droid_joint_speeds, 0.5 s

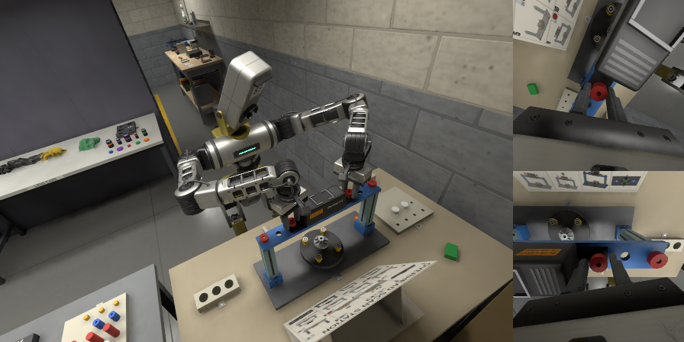R joints 102 11 -86 81 101 -99 -123, 451 -1 1057, -1 0 -100, 24 -97 0, 39. L joints 118 49 -107 98 108 -92 152, 449 239 1058, 0 0 -100, -96 -27 0, 28. Torso joints 402. Base. Camera 907 -229 1685, -75 24 -61, 41 90 -16

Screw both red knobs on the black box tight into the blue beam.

[0.00, 0.00, 0.00, 0.00, 0.00, 0.00, 0.00, 0.81, 0.00, 0.00, 0.00, 0.00, 0.00, 0.00, 0.00, 0.86, 0.000, 0.000, 0.000, 0.000]
